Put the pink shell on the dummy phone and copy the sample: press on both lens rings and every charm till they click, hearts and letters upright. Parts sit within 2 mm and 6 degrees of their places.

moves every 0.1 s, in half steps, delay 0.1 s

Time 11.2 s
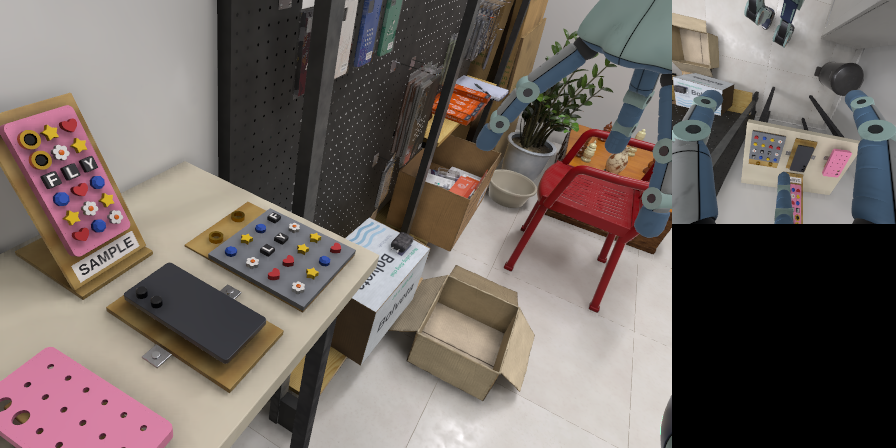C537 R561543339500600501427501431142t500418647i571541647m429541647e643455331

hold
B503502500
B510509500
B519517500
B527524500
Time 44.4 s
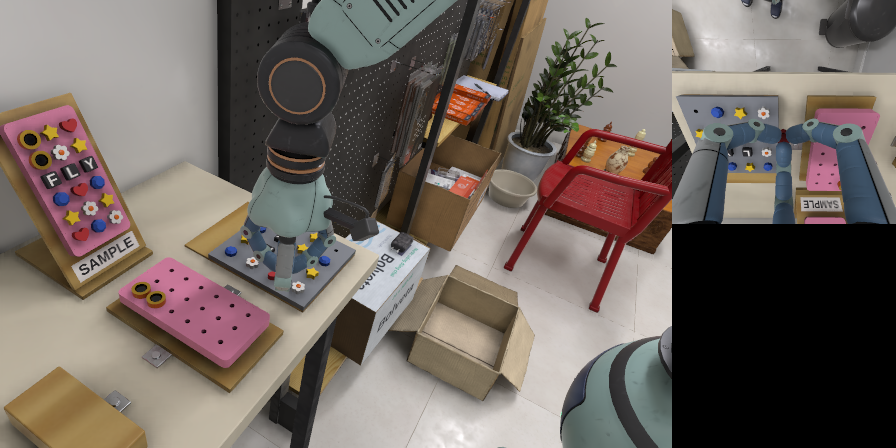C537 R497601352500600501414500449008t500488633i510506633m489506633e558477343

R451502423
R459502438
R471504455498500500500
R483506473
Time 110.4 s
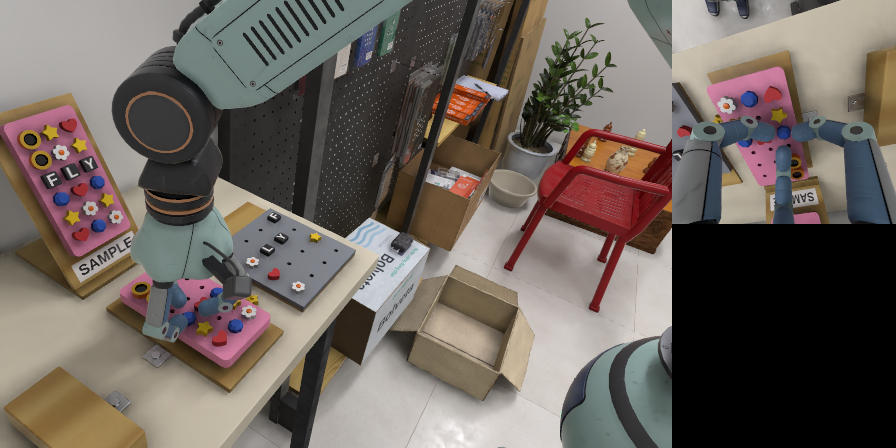C537 R474604338500600500404500472021t500481632i516509632m484509632e544491336

R526484558500514500500t500499501m499501501
R532494573500518500500
R538506583500522498500
R539514585500522498500
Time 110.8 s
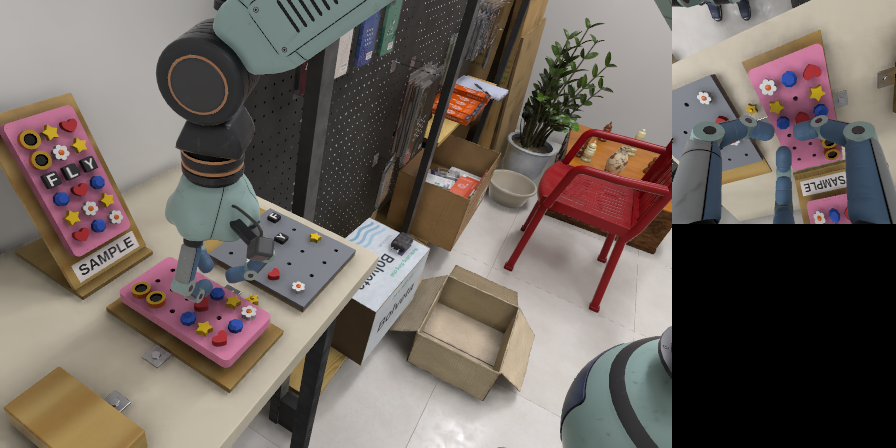C537 R481602354500600500401500486024t500480633i517510633m483510633e549487344

R535524578500520500500
R530532565502516500500
R521532546502510500500
R513526530500506500500
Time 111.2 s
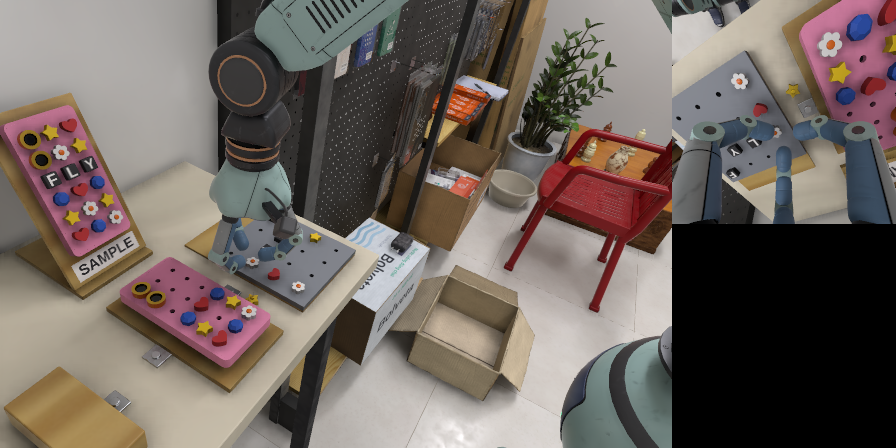C537 R487608368500600500400500497024t500480633i517510633m483510633e550488351

R505512513500504500500
R501504504
hold
hold
hold
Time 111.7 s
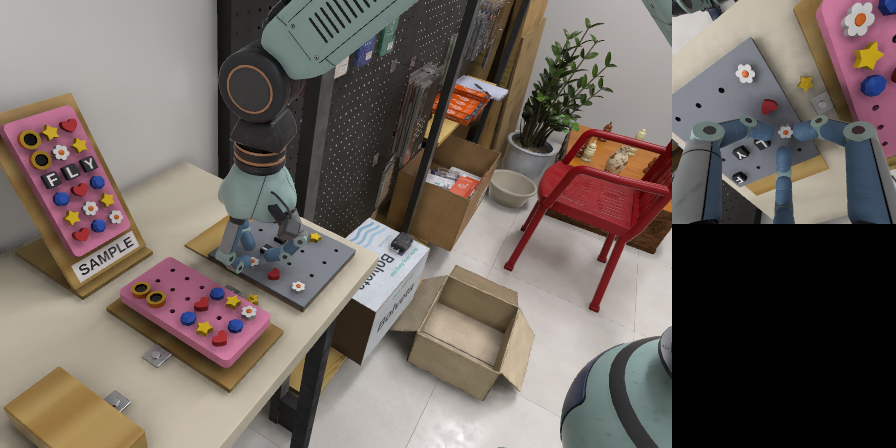C537 R488610370500600500400500499024t500480633i517510633m483510633e550489352

R498508499t500505500i495498500m504498500
R495516497
Rt500505500i495498500m505498500
R500504498t500504500i495497500m505497500
R500500500t500504500i496497500m504497500
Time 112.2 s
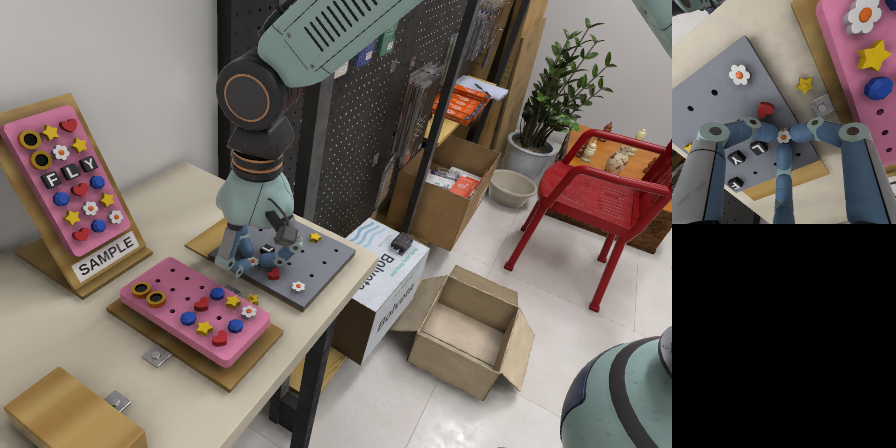C537 R487612369500600500400500499014t500485633i513508633m487508633e548490352

Rt500499500i496497500m500499500
Rt500502498i496498497m504497497
Ri496498496m505497496
Rt500503498
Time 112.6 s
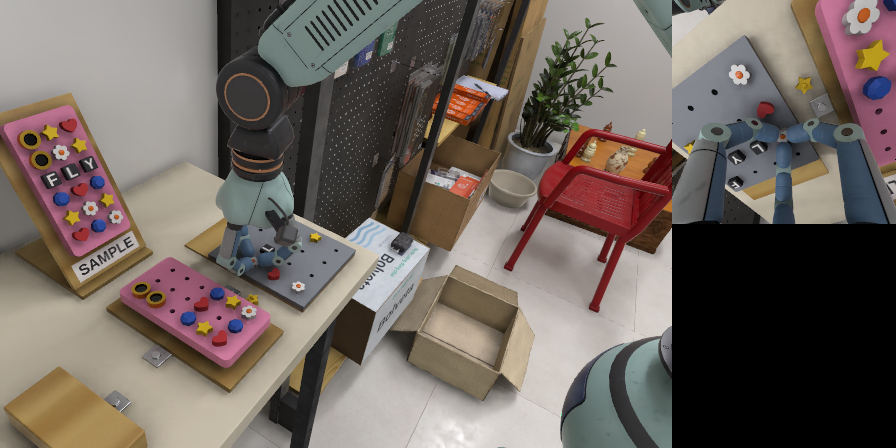C537 R487611369500600500400500499011t500485633i511506633m488507633e549490352

Rt500504498
R500498500i495497497m506497496
R500494500t500504497i495497496m507497495
R500488500t500505497i494496496m507496495
